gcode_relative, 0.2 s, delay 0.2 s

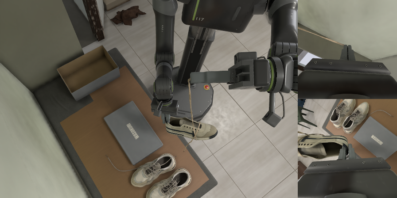R 559 -128 325, 36 19 -92, -3 -98 -21, 7. L 660 -100 947, 17 -98 -13, 39 -5 92, 1. Camera 902 -157 1381, -38 -6 -92, -19 98 2

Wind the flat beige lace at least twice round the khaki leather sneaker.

T1 G91 G1 X0.0 Y0.0 Z0.0 A0.0 B0.0 C0.0 S0.0
T2 G91 G1 X-18.2 Y6.6 Z-9.5 A0.0 B0.0 C0.0 S0.0
